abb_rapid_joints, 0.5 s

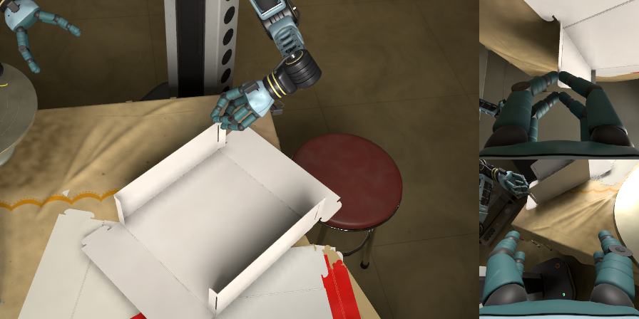R joints 18 34 -22 116 88 -78 68, 408 -42 900, -1 85 -52, 89 -23 -39, 112, tips 19 -66 131, 19 66 131, -19 66 131, -19 -66 131. L joints -31 8 57 128 -94 94 25, 303 374 845, 63 -52 -58, 64 77 0, 0, tips 19 6 131, 19 -7 131, -19 -6 131, -19 6 131. Torso joints 628. Camera 1029 861 1849, -52 -31 -80, -57 82 6
T_ROB_R: MoveAbsJ [18.0,33.6,-21.7,116.4,88.0,-77.8,68.2], vmax, fine, tool0;
T_ROB_R: g_MoveTo 111.7;
T_ROB_R: Set_thumb [18.6,-65.8,131.2];
T_ROB_R: Set_index [18.6,65.7,131.2];
T_ROB_R: Set_middle [-18.6,65.7,131.2];
T_ROB_R: Set_ring [-18.6,-65.7,131.2];
T_ROB_L: MoveAbsJ [-30.9,7.7,57.4,128.1,-94.3,93.8,25.0], vmax, fine, tool0;
T_ROB_L: g_MoveTo 0.0;
T_ROB_L: Set_thumb [18.6,5.7,130.7];
T_ROB_L: Set_index [18.6,-7.3,130.9];
T_ROB_L: Set_middle [-18.6,-6.0,130.5];
T_ROB_L: Set_ring [-18.6,6.1,130.6];
Set_torso [628.1];

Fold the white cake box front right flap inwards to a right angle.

T_ROB_L: MoveAbsJ [-29.8,19.9,53.9,119.3,-88.0,99.2,16.3], vmax, fine, tool0;
T_ROB_L: Set_thumb [18.6,-1.9,127.4];
T_ROB_L: Set_index [18.6,5.0,125.1];
T_ROB_L: Set_middle [-18.6,4.3,125.1];
T_ROB_L: Set_ring [-18.6,-4.2,125.2];
